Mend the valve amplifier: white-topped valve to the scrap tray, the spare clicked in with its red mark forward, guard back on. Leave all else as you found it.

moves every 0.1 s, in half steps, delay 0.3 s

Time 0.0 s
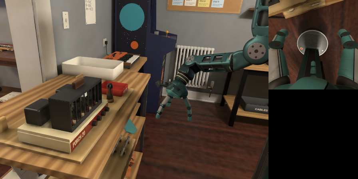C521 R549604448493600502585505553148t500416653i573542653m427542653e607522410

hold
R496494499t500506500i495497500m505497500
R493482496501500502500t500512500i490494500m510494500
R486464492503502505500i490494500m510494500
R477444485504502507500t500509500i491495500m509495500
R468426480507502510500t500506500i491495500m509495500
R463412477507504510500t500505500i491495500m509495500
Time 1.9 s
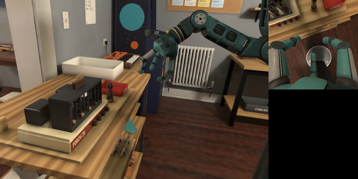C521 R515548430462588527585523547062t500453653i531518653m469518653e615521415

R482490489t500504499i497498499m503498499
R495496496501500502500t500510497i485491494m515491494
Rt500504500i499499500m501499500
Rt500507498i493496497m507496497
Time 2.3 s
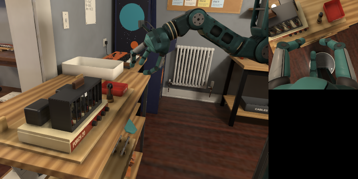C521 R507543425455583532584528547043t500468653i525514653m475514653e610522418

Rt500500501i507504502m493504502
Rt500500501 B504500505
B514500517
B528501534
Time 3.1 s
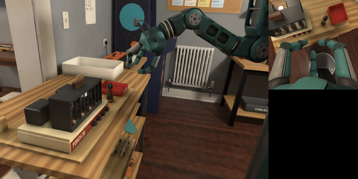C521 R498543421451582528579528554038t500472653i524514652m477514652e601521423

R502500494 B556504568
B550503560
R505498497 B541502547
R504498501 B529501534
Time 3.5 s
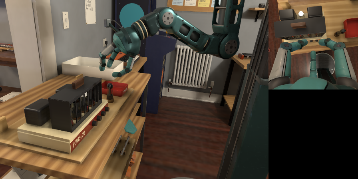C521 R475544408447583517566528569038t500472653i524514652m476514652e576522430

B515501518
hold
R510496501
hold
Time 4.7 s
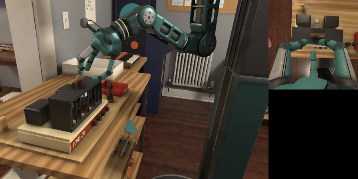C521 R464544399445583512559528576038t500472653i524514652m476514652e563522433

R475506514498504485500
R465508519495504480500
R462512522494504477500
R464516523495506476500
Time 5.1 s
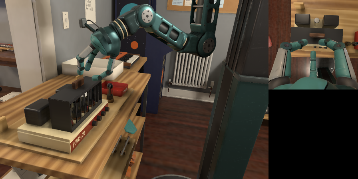C521 R462544401450586511561526575038t500472653i524514652m476514652e559522430

R470520518495504480500
R478524512496502484500
R488524507497502489500
R494522505498502493500t500503500i499499501m501499501
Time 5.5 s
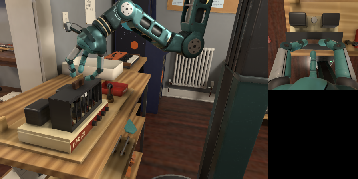C521 R455548405465593509567518572038t500472653i524514652m476514652e547522427

R498518501499500496500t500506500i497498501m503498501
R498512499
Rt500500499i495497500m505497500
R500502500t500498500i495497500m505497500
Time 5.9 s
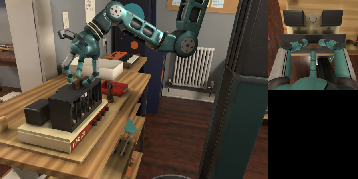C521 R453553406471595508569515571036t500475653i523513653m477513653e543521426

Ri495497500m505497500
Rt500499500i494497499m505497499
Ri494496499m505497500
Ri494496499m501499500
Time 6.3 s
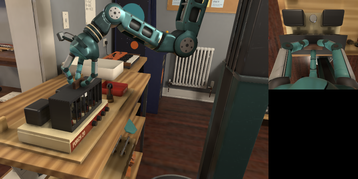C521 R453554406472596508569515571028t500475653i519511653m482510653e543521426

Ri494496499
Ri493496499
Ri492496498
Ri492495498m501499499
Ri491495498
hold
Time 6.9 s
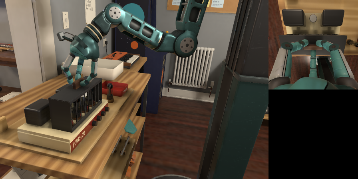C521 R453553406472596508569515571025t500474652i515509654m483510654e543521426

Ri491495498
Rt500504499i490494495m507496497
Rt500512495i481489487m518490490
Rt500519491i472484478m527485483
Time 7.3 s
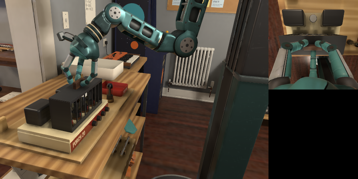C521 R453553406472596508569515571023t500475652i512507655m482510653e543521426

Rt500518491i471483476m529484481
R498498499496500493500t500512494i472484478
R492498500494500477500
R485494502491500466500t500508496
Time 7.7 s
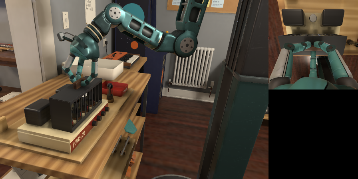C521 R453554406472596508569514571012t500486648i508505653m483510652e543521426

R485488502490500464500
R489482503493500473500t500505497i476486480
R498480501
R507468498500500500500i477487481
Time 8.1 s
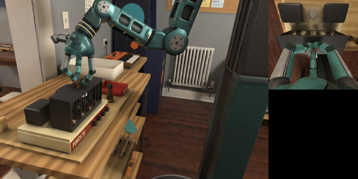C521 R452553406493600502571504571008t500491646i506503651m482511653e530519425

R516454496502500509500
R520438495504500516500
R525428493507500521500t500503498
R520422495506500523500
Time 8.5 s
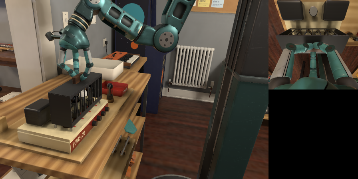C521 R453546406496600501571502571007t500491645i505503651m482511653e527518425

R506428500505500518500
R483442510503500511500
R453460518502500507500
R425480528500500500500
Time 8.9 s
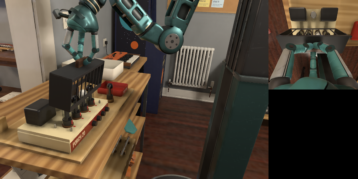C521 R456531406481598505570510571007t500491645i505503651m482511653e529518424

R407498533499500496500
R400508538498500493500
R400512538498500493500
R403514539496500491500
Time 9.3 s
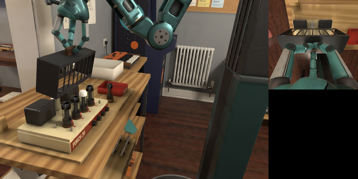C521 R442526411480598506570510571007t500491645i505503651m482511653e517513425

R406518537496500491500
R415528534496500491500
R428542527498500493500
R448560520499500496500
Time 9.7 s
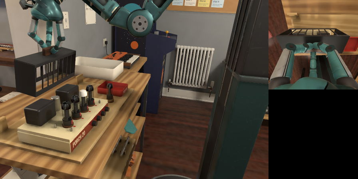C521 R421530419487599503570506571007t500491645i505503651m482511653e500503429

R472580511499500498500m530483480
R488594505
R498598501
R500592500500500500500
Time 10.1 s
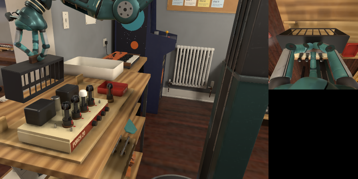C521 R409543423493600502570504571007t500491645i505503651m482511653e492495431

R501578498
R500556500
R500534500
R502518501t500503499
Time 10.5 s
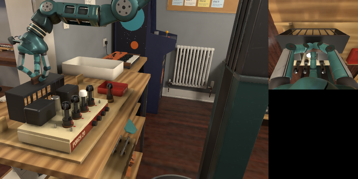C521 R409562423493600502571503571007t500491645i505503651m482511653e490493432

R502508499
hold
R500500500
R500500500t500503498
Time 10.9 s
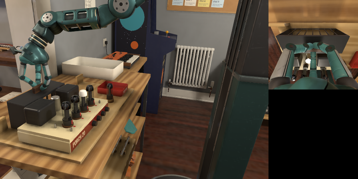C521 R409568423493600502570504571007t500491646i505503651m482511653e489492432

hold
hold
Rt500501499i488493492m516491492
Rt500500501i499500500m501500500
Rt500499500i501500500m499500500
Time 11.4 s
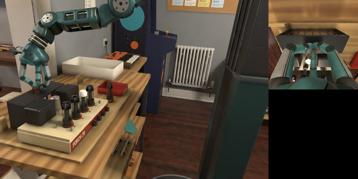C521 R409568423493600502570504571008t500491646i505503651m481511654e488491432

R500498500
R502494499t500499500i501500499m500500499
R504486499t500498500i501501499m500500499
R511474497501500504500t500489503i510506500m495503499
R520464495502500509500t500483505i521512500m493504499
R533462493504500516500t500484505i523513500m494503499
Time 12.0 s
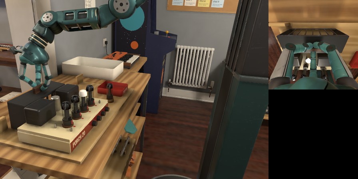C521 R409566423493600502570504571012t500490646i508504651m479512654e490493431

R545462490506500523500i514508500m498501499
R554466486509500528500t500496502i503502501
R560470486509502532500m501499500
R569478485509500534500i497498501
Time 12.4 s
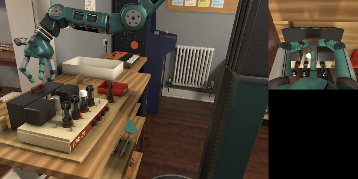C521 R415558422482598504570510571044t500473651i528516651m473515652e504506430

R578486481509500532500
R589494480508500529500
R596498478507500527500
R593502479508500523500
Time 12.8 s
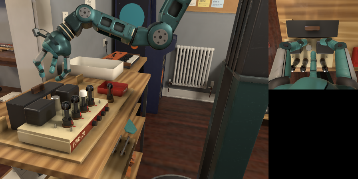C521 R429553419459591511566521572042t500471652i526515652m474515652e529518427

R581504480507500521500
R558506486504500514500
R536504492502500509500
R516502496501500504500
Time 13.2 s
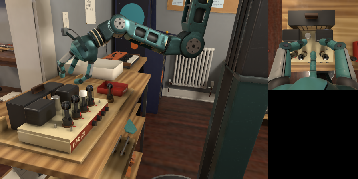C521 R448552414444581515562529573042t500471652i526515652m474515652e555522429

hold
hold
hold
R500502500499500496500
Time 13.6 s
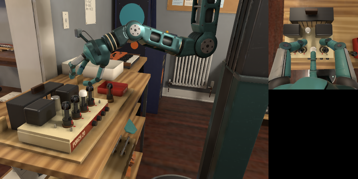C521 R453553413440579516560531573042t500471652i526515652m474515652e562522430

R500504500498500491500
R500508500494500484500
R500512500492500477500
R500516500492500471500
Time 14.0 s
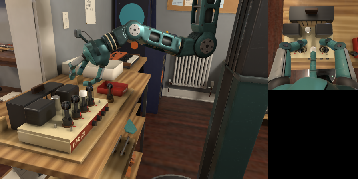C521 R453553413443580516561530573042t500471652i526515652m474515652e561522430

R500518500491500466500
R501518498490500464500
R502518499492500464500
R502520501491500466500
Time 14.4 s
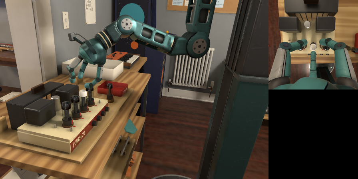C521 R453557413460591510567521572042t500471652i526515652m474515652e552522428

R500522500491500468500
R500526500493500473500
R500530500494500477500
R502530501496500484500
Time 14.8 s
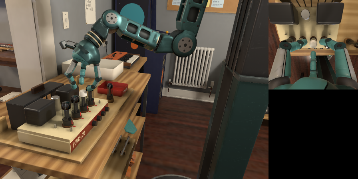C521 R455562413484599504570508571042t500471652i526515652m474515652e540521427

R500528500497500489500t500502500i498499500m502499500
R500520500498500493500t500504500i496497500m504498500
R500514500499500496500t500504500
Rt500504500i496497500m504498500
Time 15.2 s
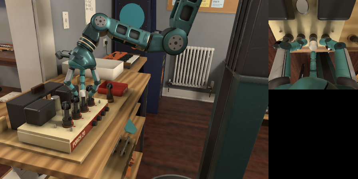C521 R455568413498600501571501571041t500472652i525515652m475515652e534520427

Rt500504500i496497500m504498500
Rt500504500i496497500m504498500
Rt500504500i496497500m504498500
Rt500505500i495497500m504497500
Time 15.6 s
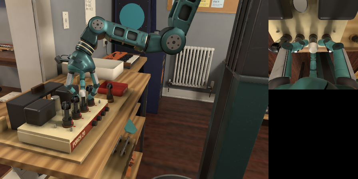C521 R455570413500600500571500571031t500477652i520512653m479512652e533520427

Rt500499500i500500499m505497500
Rt500512494i483490490m516491491
Rt500525486i469482477m530483478
Rt500528483i466480474m532481474
Rt500524487i470482479m528484480
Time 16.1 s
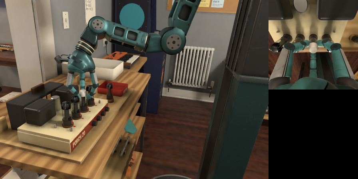C521 R455570413499600500571500571026t500478653i519511653m482510653e534520427

Rm528484480
hold
R500496500
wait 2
R500492500t500525486i469482478m529483478
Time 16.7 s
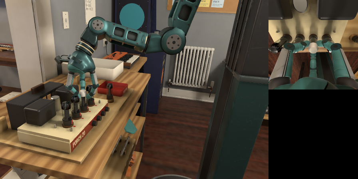C521 R455570413500600500571500571022t500481652i517510652m484509652e534520427

R500488500t500524487i470482479m528484480
R502482501t500527485i467480475m532482476
R502478501t500523487i470482479m528484480
R500468500499500502500i470482479
R500462500500500506500i471482479
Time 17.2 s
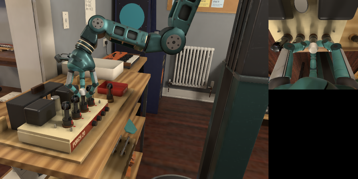C521 R455568413499600500571500571022t500481651i517510652m484509652e533520427

R502460501504500514500
R506462500507500521500
R507466498509500528500
R507468498509500534500
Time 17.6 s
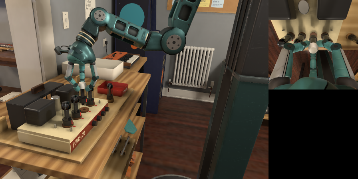C521 R455560413494600501571503571022t500481651i517510652m484509652e535520427

R507468498508500536500
R506470500509500534500
R507474510511500532500t500525486i469481478m530483478
R511478526509502532500t500528483i466479473m533481473
